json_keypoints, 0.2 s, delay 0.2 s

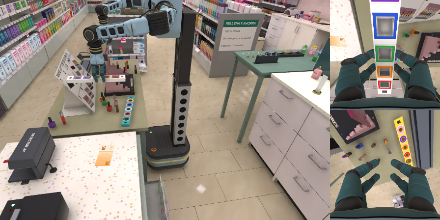R 464 -205 1152, 2 -1 -100, 93 -36 2, 24, tips 19 -20 131, 19 20 131, -19 20 131, -19 -20 131. L 448 413 1149, 1 0 -100, -3 -100 0, 35, tips 19 25 130, 19 -26 131, -19 -26 131, -19 25 131. Base. Camera 286 1383 1610, -15 -80 -58, -99 17 3
{"right": {"points": [462.1, -204.1, 1271.8, 443.7, -197.3, 1151.4, 484.3, -213.2, 1152.2], "thumb": [18.8, -19.9, 130.8], "index": [18.6, 19.9, 130.7], "middle": [-18.6, 20.2, 130.6], "ring": [-18.6, -20.0, 130.8]}, "left": {"points": [446.8, 413.2, 1268.8, 447.4, 385.9, 1148.7, 448.9, 440.7, 1148.8], "thumb": [18.6, 25.1, 129.9], "index": [18.6, -25.9, 130.6], "middle": [-18.6, -25.8, 130.7], "ring": [-18.6, 25.2, 130.5]}, "base": [0.0, 0.0, 0.000]}

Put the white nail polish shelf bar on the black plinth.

{"right": {"points": [461.9, -204.2, 1271.9, 443.5, -197.3, 1151.5, 484.4, -213.3, 1152.3], "thumb": [18.8, -20.4, 131.0], "index": [18.6, 20.0, 130.7], "middle": [-18.6, 20.3, 130.5], "ring": [-18.6, -20.4, 130.7]}, "left": {"points": [392.1, 316.0, 1308.2, 384.3, 296.9, 1188.3, 399.4, 334.1, 1188.1], "thumb": [18.6, -4.9, 116.0], "index": [18.6, 20.0, 103.7], "middle": [-18.6, 19.2, 103.7], "ring": [-18.6, -19.8, 103.8]}, "base": [-0.1, 0.2, 0.000]}
